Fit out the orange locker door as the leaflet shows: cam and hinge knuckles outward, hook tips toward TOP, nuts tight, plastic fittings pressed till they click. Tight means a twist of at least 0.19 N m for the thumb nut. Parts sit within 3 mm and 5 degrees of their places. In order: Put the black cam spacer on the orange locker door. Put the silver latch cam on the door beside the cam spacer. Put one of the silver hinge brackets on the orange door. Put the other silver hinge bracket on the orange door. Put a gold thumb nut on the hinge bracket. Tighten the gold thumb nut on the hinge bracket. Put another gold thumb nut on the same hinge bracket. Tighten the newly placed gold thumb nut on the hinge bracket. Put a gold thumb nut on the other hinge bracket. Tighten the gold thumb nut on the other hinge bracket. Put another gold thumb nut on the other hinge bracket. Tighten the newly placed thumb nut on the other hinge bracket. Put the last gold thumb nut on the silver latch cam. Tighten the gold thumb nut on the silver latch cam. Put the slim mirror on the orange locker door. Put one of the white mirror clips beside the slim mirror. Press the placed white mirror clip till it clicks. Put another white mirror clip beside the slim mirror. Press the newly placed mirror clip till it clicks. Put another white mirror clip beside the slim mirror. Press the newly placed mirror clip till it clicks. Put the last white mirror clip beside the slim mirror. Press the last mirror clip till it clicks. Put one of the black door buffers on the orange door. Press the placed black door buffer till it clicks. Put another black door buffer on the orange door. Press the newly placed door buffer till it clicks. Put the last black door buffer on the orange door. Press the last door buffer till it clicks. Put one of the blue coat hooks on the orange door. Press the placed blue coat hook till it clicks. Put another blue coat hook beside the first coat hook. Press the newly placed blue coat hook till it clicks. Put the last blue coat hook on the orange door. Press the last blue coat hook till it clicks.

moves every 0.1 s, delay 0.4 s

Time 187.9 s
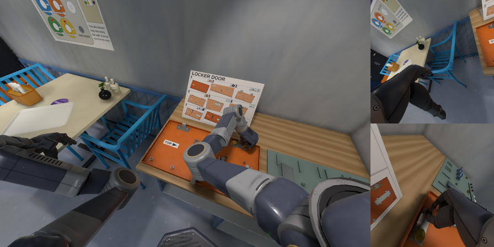C547 R584663359501600501584499446001t516535624i516558626m507543574r490540566l479540559e521600309 L396615314500600500519500402096t515512623i521394624m504394625r487393622l472396602e453615286

hold
R499500500499476501500
R499495500500452501500t499501500e463519467
R499495500500445500500i500499500e464521461
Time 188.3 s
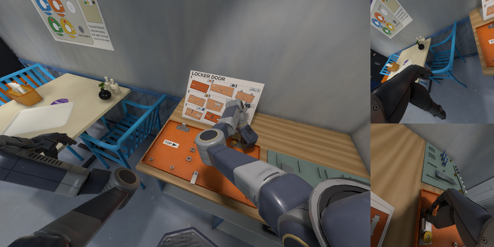C547 R584663359501600500572500431000t516535624i516557625m507543574r490540566l479540559e524598311 L396615313499600500519500402096t515512623i521394624m504394625r487393622l472396602e453615285

R500496500500445499500t499500500e473518464
R502498498500449499500i500501500e485519468
R502498498500454499500e498524472
R501499499501456500500
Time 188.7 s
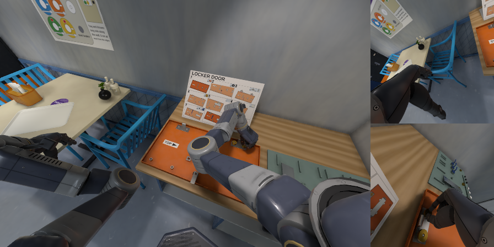C547 R584662359499600500592501460001t516535624i516559626m507543574r490540566l479540559e515602304 L396615313499600500519500402096t515512623i521394624m504394625r487393622l472396602e453615285

R500500500501456500500
R500500500500457500500
R500506499500469500500
R499515498
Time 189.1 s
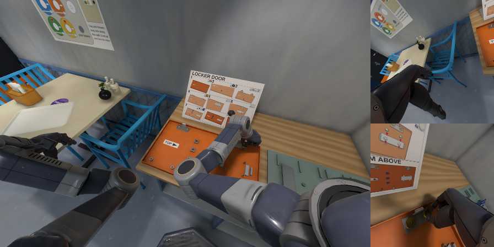C547 R584661359500600500590500543000t515536624i516558625m507543574r490540566l479540559e509614287 L396615313499600500519500402096t515512623i521394624m504394625r487393622l472396602e453615285

R499517497500497501500
R498517496499500501500
R499518497498513502500
R499519498497530502500i500499501
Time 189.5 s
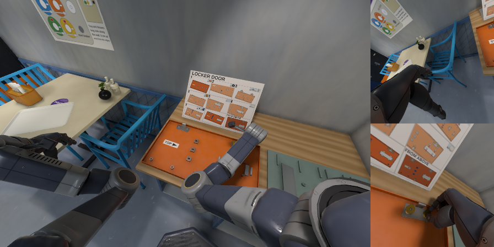C547 R584663359501600500557499582000t515535624i516557625m507543574r490540566l479540559e515621283 L396615313499600500519500402096t515512623i521394624m504394625r487393622l472396602e453615285

R499519497497540502500
R498519497498542503500t501499501
R498519496498543503500
R498519496497545503500t502499501
